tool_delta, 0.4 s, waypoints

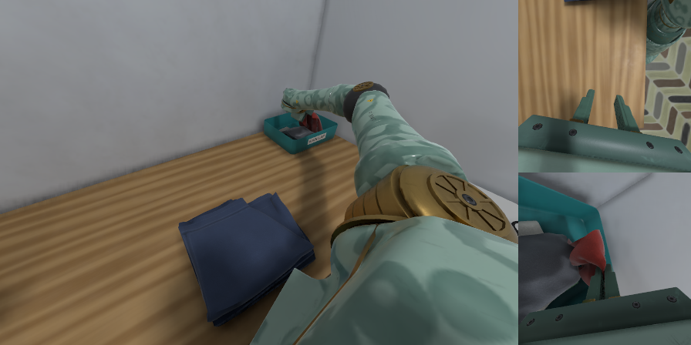R 239 329 793, 56 48 68, 44 -87 25, 4. L -428 228 -33, 20 97 16, 31 9 -95, 36. Base. Head -52 42. Camera 1261, 0 67 74, 100 0 0

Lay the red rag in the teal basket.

R515439470531492514502 L500500500 B500500500
